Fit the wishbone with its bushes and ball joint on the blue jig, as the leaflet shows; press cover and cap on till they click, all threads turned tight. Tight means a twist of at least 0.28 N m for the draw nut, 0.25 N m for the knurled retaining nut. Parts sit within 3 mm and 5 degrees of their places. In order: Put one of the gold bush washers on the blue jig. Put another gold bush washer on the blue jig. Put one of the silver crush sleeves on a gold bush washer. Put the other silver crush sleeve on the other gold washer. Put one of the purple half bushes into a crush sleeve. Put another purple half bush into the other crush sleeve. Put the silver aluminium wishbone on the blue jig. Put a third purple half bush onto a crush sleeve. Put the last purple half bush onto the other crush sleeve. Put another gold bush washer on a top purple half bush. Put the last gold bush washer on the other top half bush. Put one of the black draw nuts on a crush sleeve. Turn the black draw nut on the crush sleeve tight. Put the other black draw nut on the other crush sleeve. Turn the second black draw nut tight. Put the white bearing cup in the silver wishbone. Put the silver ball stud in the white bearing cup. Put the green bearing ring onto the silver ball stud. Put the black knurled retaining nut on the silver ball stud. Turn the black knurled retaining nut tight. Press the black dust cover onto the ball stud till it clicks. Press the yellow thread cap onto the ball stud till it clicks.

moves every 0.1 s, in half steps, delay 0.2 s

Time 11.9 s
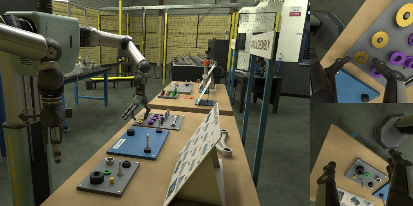C514 R424587436500600501456499590126t500425645i523574647m500574647r477574647e363489405 L485615614500600500590500544053t500537645i523397629m500466646r477397629e455505669

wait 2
L498508495
L499520491
L498522493
L499518497
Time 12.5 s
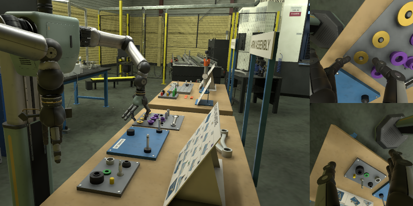C514 R423587436500600501456499590126t500425645i523574647m500574647r477574647e363489405 L485617613500600500590500544053t500537645i523397629m500466646r477397629e456506668

L497510501
R497498501 L497504501
hold
Lt500498500m500501500
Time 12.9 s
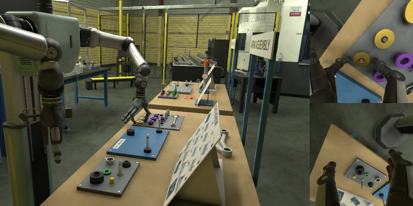C514 R424587435500600501456499590126t500425645i523574647m500574647r477574647e363489405 L485620612500600500590500544053t500537645i523397629m500466646r477397629e457507667

Lt500495500m500505500
Lt500491500m500508500
Lt500492500
Lt500496499i500501501r500502502
Lt500492498i500504504m500510498r500505504
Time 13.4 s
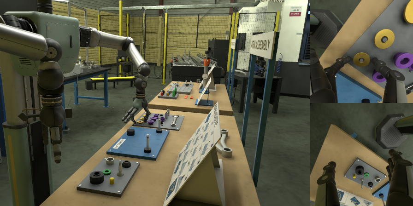C514 R424587435500600501456499590126t500425645i523574647m500574647r477574647e363489405 L485620612501600500590499544045t500533645i523397629m500470646r477397629e457507667

Lt500490498i500506506m500514497r500506505
Li500507506m500512497r500506505
Lt500490498i500507506m500512497r500506505
Li500508506r500506505
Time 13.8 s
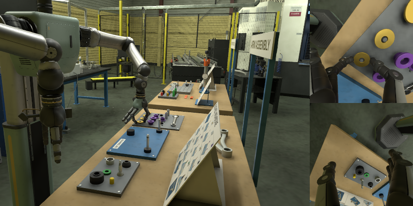C514 R424587435500600501456499590126t500425645i523574647m500574647r477574647e363489405 L485620612501600500590499544036t500529644i523401632m500475646r477402633e457507667

Lr500507505
L497496501r500507504
L497480501r500506504
L500458500i500502501r500507504
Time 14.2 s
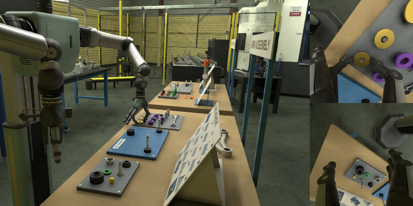C514 R424587436500600501456499590126t500425645i523574647m500574647r477574647e363489405 L485620612501600500590499544036t500529644i523409639m500475646r477409639e457507667

L505440491r500507504
L512434479r500504502
L528442459i500503502r500503501e533476474
L543454441
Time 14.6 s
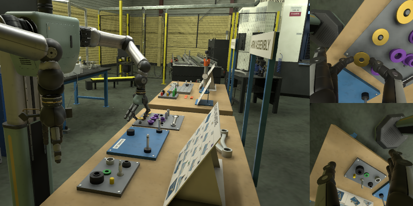C514 R424587436500600501456499590126t500425645i523574647m500574647r477574647e363489405 L486610611501600500590500544036t500528644i523412640m500475646r477417643e456503669

L551460431i500504502r500503501
L552462427i500501500r500503501
L553460426
Re504500501 L550460427i500503501e553474426
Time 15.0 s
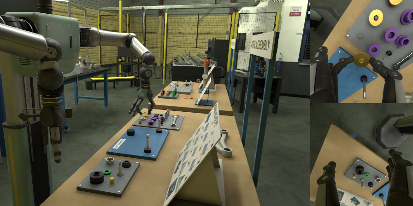C514 R424587435500600501456499590126t500425645i523574647m500574647r477574647e363489405 L495601598500600500590500544036t500528644i523416643m500475646r477420644e467500657

L549462429e548464422
L553460430501500498500i500505502e543454416
L549464435i500505502e536462419
L542470443e526478433
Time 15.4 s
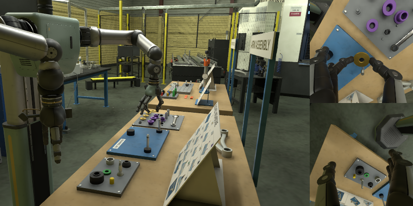C514 R424587436500600501456499590126t500425645i523574647m500574647r477574647e363489405 L506592582500600500590500544036t500528644i523418643m500475646r477422645e477492641

L530486460
L517500476
L506510489
L501512498
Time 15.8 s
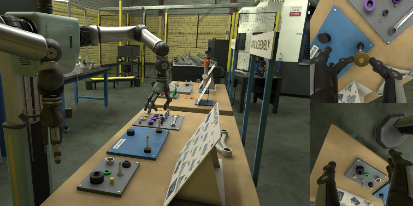C514 R424588435500600501456499590126t500425645i523574647m500574647r477574647e363489405 L514588570500600500590500544036t500528644i523422645m500475646r477422645e481490630

L499510502
L499506502
hold
hold
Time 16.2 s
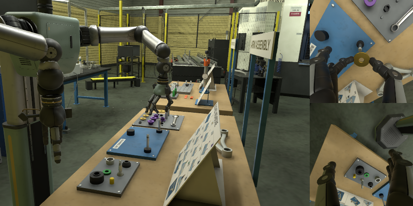C514 R424587435500600501456499590126t500425645i523574647m500574647r477574647e363489405 L515590569500600500590500544036t500528644i523422645m500475646r477422645e482491629

hold
hold
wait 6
L491516507496500501500
L483532513493500502500
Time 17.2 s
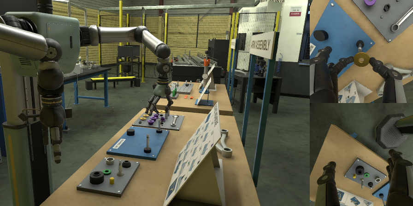C514 R424587435500600501456499590126t500425645i523574647m500574647r477574647e363489405 L515590569500600500590500544036t500528644i523422645m500475646r477422645e482491629

L484534513
L492528505
L497518503
L498508499
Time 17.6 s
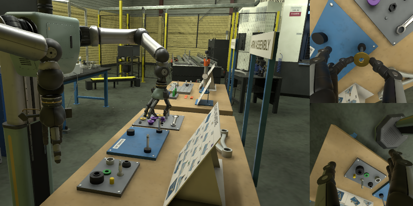C514 R424587436500600501456499590126t500425645i523574647m500574647r477574647e363489405 L513597571499600497590502544036t500528644i523422645m500475646r477422645e481495632

hold
hold
hold
L499500504
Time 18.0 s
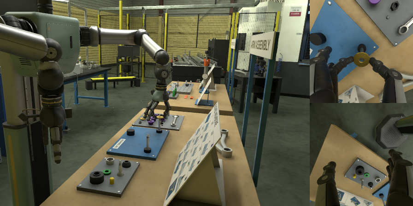C514 R424587435500600501456499590126t500425645i523574647m500574647r477574647e363489405 L513599570499600497590502544036t500528644i523422645m500475646r477422645e481496632

L499502504
L497504501
L497504501
L497504501
L499504502
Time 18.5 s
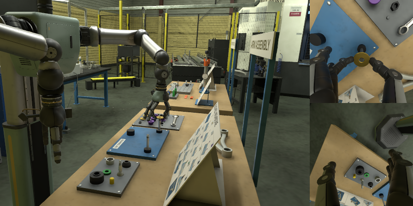C514 R424587435500600501456499590126t500425645i523574647m500574647r477574647e363489405 L513599571499600497590502544036t500528644i523422645m500475646r477422645e481496632

hold
hold
hold
L497514501
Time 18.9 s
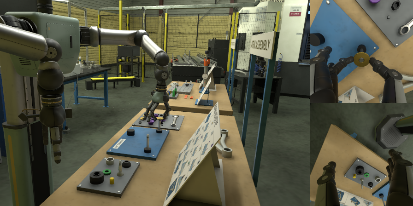C514 R424587435500600501456499590126t500425645i523574647m500574647r477574647e363489405 L513600571499600497590502544036t500528644i523422645m500475646r477422645e481497631

L497530501
L497536501
L497536501
L499536504
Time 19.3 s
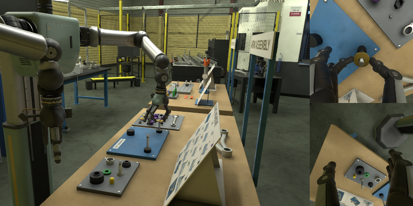C514 R424587435500600501456499590126t500425645i523574647m500574647r477574647e363489405 L513606570499600497590502544036t500528644i523422645m500475646r477422645e482500630

L497536503e502518490
L497534501e503516486
L497532501t500494499m500510498e503518486
L497518501t500498500m500503500e501510492
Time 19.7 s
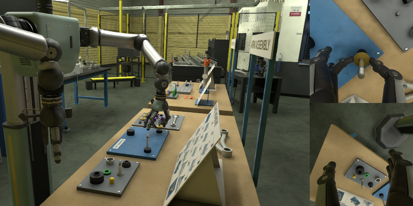C514 R424587435500600501456499590126t500425645i523574647m500574647r477574647e363489405 L513614570499600497590502544036t500528644i523422645m500475646r477422645e482504628

Lt500501500m500499500
hold
Lt500501500
Lt500501500m500499500
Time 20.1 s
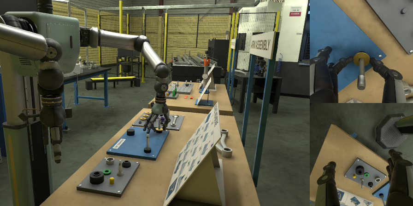C514 R424587435500600501456499590126t500425645i523574647m500574647r477574647e363489405 L513616570499600497590502544039t500530645i523422645m500473646r477422645e482505627

Lt500503500m500497500
Lt500504500m500496500
Li500498499r500498499
Lt500502500i500488494m500497500r500488494
L499494502i500483491r500483491
L498476506r500484490
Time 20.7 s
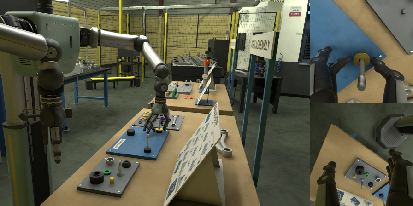C514 R424587435500600501456499590126t500425645i523574647m500574647r477574647e363489405 L513617570499600497590502544047t500533645i523419643m500469646r477419643e482505627

L494458511t500502500i500488491m500498500r500488491
L488458528t500503500m500497500r500492493
L478468548i500493494r500494495
L467486573
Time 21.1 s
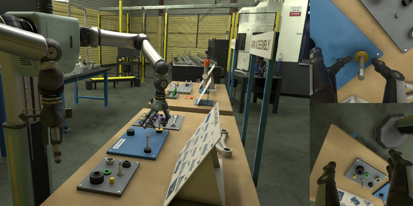C514 R424587435500600501456499590126t500425645i523574647m500574647r477574647e363489405 L512610573499600497590502544050t500535645i523402633m500467646r477401632e481501632

L460498592
L455504601502498501500r500499499
L456504599
L456504599502500501500e448494573
